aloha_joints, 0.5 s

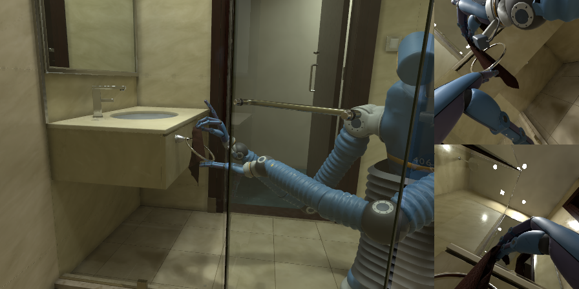R joints 23 25 41 120 8 3 23, 637 -721 764, 93 -36 10, -10 3 99, 1, tips 13 31 144, 24 45 143, 6 48 144, -19 163 112. L joints 93 -15 -88 84 12 -43 58, 597 -591 522, 25 -49 -84, -38 75 -54, 116, tips 15 27 139, 26 -157 116, 4 -172 118, -18 -163 112. Torso joints 31. Camera 1355 408 976, -57 -79 -21, -81 58 2
[1.619, -0.268, -1.541, 1.468, 0.212, -0.745, 1.005, 1.00, 0.015, 0.027, 0.139, 0.026, -0.157, 0.116, 0.004, -0.172, 0.118, -0.018, -0.163, 0.112, 0.396, 0.443, 0.720, 2.102, 0.146, 0.060, 0.393, 0.01, 0.013, 0.031, 0.144, 0.024, 0.045, 0.143, 0.006, 0.048, 0.144, -0.019, 0.163, 0.112, 0.031]

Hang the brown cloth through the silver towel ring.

[1.619, -0.268, -1.541, 1.469, 0.211, -0.745, 1.005, 1.00, 0.015, 0.027, 0.139, 0.028, -0.167, 0.103, 0.004, -0.173, 0.117, -0.018, -0.162, 0.112, 0.396, 0.443, 0.720, 2.102, 0.146, 0.060, 0.393, 0.00, 0.016, 0.053, 0.142, 0.020, 0.033, 0.137, 0.006, 0.039, 0.139, -0.019, 0.163, 0.112, 0.031]
